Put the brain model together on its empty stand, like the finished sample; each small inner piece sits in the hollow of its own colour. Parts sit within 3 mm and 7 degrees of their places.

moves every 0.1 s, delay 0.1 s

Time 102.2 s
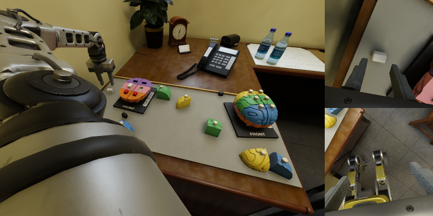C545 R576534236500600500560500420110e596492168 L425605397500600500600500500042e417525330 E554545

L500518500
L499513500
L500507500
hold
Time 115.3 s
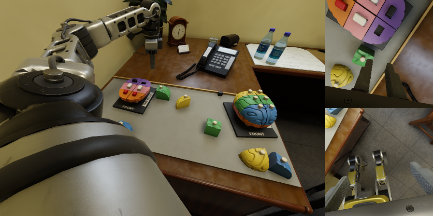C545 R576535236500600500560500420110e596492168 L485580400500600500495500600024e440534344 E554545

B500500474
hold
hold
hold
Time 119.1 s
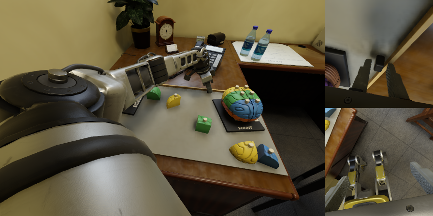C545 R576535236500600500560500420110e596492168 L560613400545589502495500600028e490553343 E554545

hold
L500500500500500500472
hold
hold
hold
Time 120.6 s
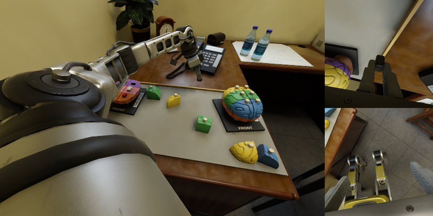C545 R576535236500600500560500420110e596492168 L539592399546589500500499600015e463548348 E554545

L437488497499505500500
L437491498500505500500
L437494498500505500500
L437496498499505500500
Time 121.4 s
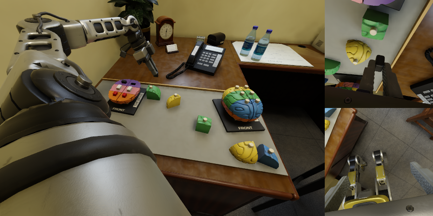C545 R576535236500600500560500420110e596492168 L485586396545589493515500599015e425527337 E554545

L448513499500504500500
L459517499500503500500
L475517499
L488515499500501501500
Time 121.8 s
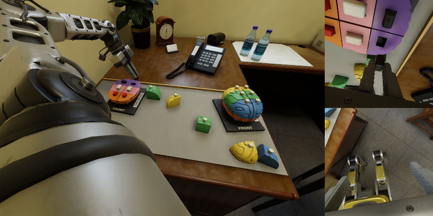C545 R576535236500600500560500420110e596492168 L462591395545589491521500598015e421521333 E554545

L496509499
hold
hold
hold
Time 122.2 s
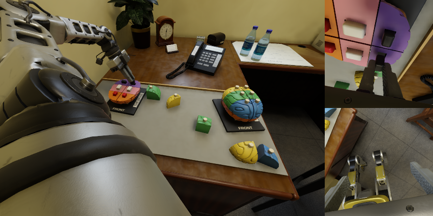C545 R576535236500600500560500420110e596492168 L459595394544589490522500598015e421521333 E554545

L500501501
L501502501
L502504501
L501505501
L500505500
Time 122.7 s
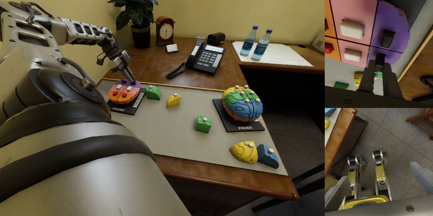C545 R576535236500600500560500420110e596492168 L459597395544589490522500598015e422522334 E554545

L500505500
L501505500
L500505500
L500504500
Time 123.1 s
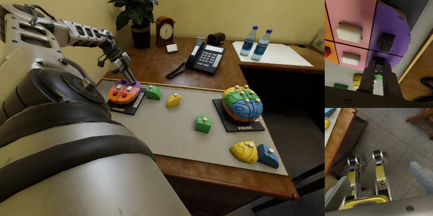C545 R576535236500600500560500420110e596492168 L459599395544589490522500598015e422523334 E554545

hold
hold
L500502500500500500510
L500502500500500500509
hold
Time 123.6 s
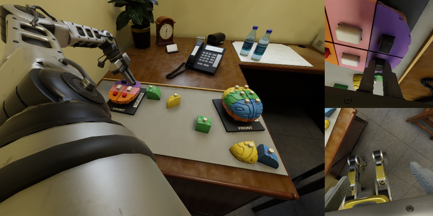C545 R576535236500600500560500420110e596492168 L459599395544589490522500598025e422524334 E554545

hold
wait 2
L500489500
L503478499500502502500
L514473496502506508500e496496496
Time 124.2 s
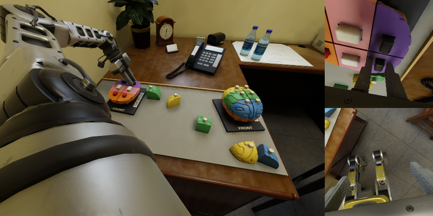C545 R576535236500600500560500420110e596492168 L459598395544589490522500598024e422523334 E554545

L527476493504511514500e501502501
L534483492507515519500
L536493492508516521500
L532501495509513518500
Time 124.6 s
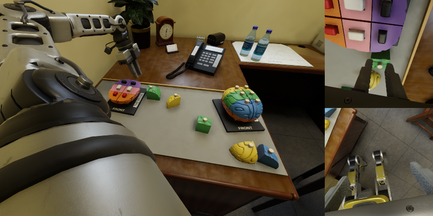C545 R576535236500600500560500420110e596492168 L469588392524596490537500593024e423524335 E554545

L526506497508511514500
L517509498506507509500
L509509499503504504500
L503506500
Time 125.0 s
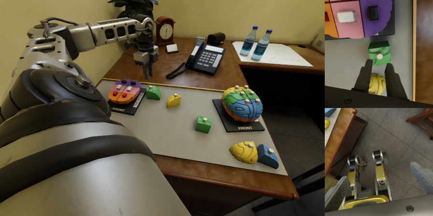C545 R576535236500600500560500420110e596492168 L481590391502600499551500586024e430533340 E554545

hold
hold
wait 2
L500502500
L500510500
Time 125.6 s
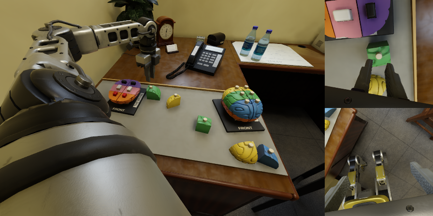C545 R576535236500600500560500420110e596492168 L482591391501600500553500585024e430534340 E554545

L499518500
L500522500
L500522500501499500500
L500518500
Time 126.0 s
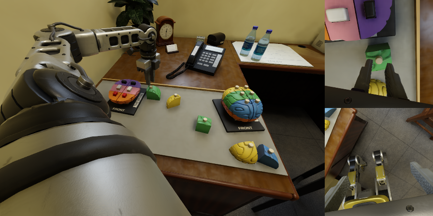C545 R576535236500600500560500420110e596492168 L482598391501600500553500585024e431535340 E554545

L500513500500500500500
hold
L500502500
hold
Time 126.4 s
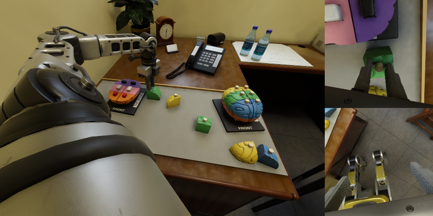C545 R576535236500600500560500420110e596492168 L482604391500600500552500585024e431537340 E554545

L500500500500500500476
hold
hold
hold
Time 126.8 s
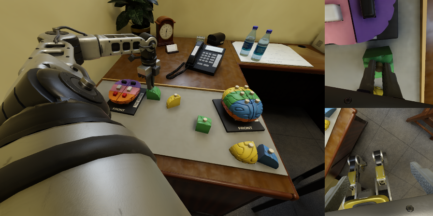C545 R576535236500600500560500420110e596492168 L482604391500600500552500585014e431537340 E554545

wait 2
L500487500
L499473500500503500500
L496461499500510500500
L493456498500519500500
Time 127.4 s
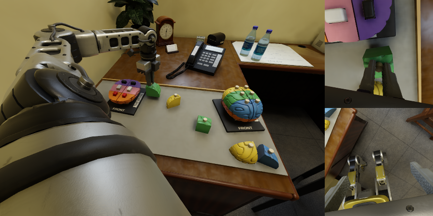C545 R576535236500600500560500420110e596492168 L481596391500600500556500583014e430535340 E554545

L490461499500526500500
L488470499500530500500
L488479498500531500500
L488484498500531500500
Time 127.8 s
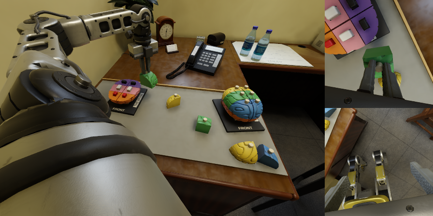C545 R576535236500600500560500420110e596492168 L477581390500600500584500554014e427529338 E554545

L487488498500532501500
L487490498500532500500
L488492498500532500500
L488494498500532500500
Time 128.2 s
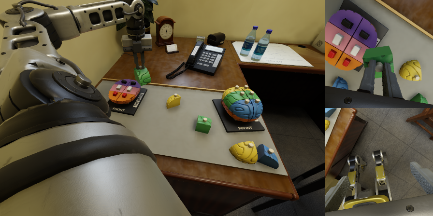C545 R576535236500600500560500420110e596492168 L471576389500600500600500509014e424524335 E554545

L487496498500532500500
L487497498500532500500
L488497498500532500500
L488498499500532500500e494496494
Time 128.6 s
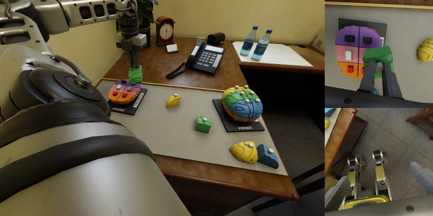C545 R576535236500600500560500420110e596492168 L466574388500600500592500461014e421519332 E554545

L487499499500532500500
L487500498500532500500
L487501498500532500500
L488502498500532500500
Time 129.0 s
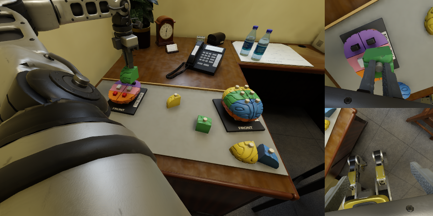C545 R576534236500600500560500420110e596492168 L460574387500600500563500422014e418516329 E554545

L487502498500532501500
L487503498500533501500
L488504498500533500500
L488505498500532500500
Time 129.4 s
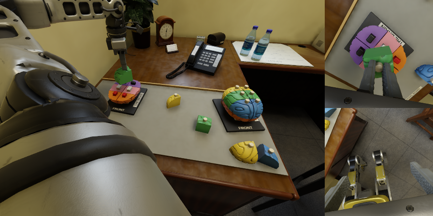C545 R576534236500600500560500420110e596492168 L455575386500600500518500402014e416514326 E554545

L487506498500532500500
L487507498500532500500
L488508498500531500500
L489510498500530501500
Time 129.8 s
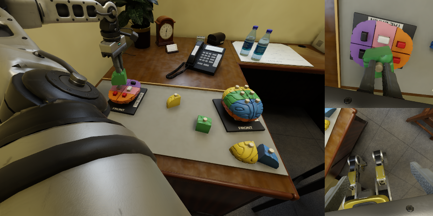C545 R576534236500600500560500420110e596492168 L449578385500600500470500405014e414512323 E554545

L491511499500523501500
L494510500500514500500e498505500
L497505500500506500500
L499501500500502500500
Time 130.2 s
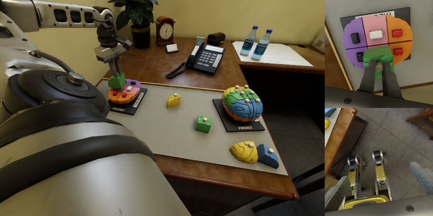C545 R576535236500600500560500420110e596492168 L446583385500600500443500418014e412513322 E554545

L500500499
hold
hold
L500502500
L500504501
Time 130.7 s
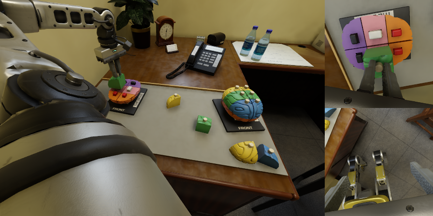C545 R576535236500600500560500420110e596492168 L446583385500600500442500418014e412513322 E554545

L500505501
L500505500
L500505499
L500505500
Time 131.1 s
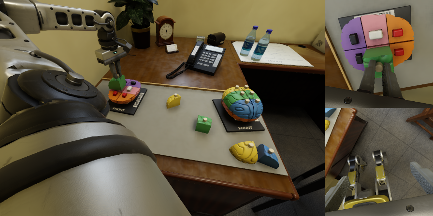C545 R576535236500600500560500420110e596492168 L446585385500600500443500418014e413513323 E554545

L500505500
L500505500
hold
hold
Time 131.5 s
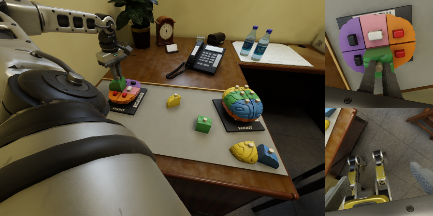C545 R576535236500600500560500420110e596492168 L446587385500600500443500418014e413514323 E554545

hold
L500501500500500500510
L500501500500500500509
hold
hold
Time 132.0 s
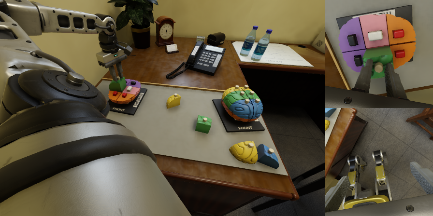C545 R576535236500600500560500420110e596492168 L446587385500600500443500418023e413514323 E554545

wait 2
L501488499
L506476496500498500500
L523472488499492499500
L541476479498486498500
